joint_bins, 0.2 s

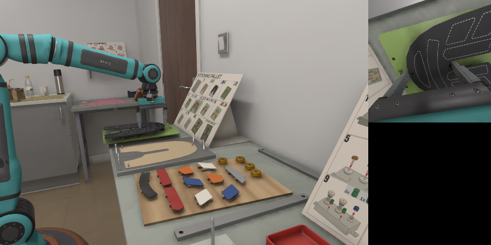R joints 5 -1 107 0 74 -76, 634 -50 53, 0 0 -100, -95 32 0, 105. Camera 112 -980 310, 58 78 -24, 79 -61 -4

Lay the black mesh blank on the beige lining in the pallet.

142 127 122 128 135 114 234
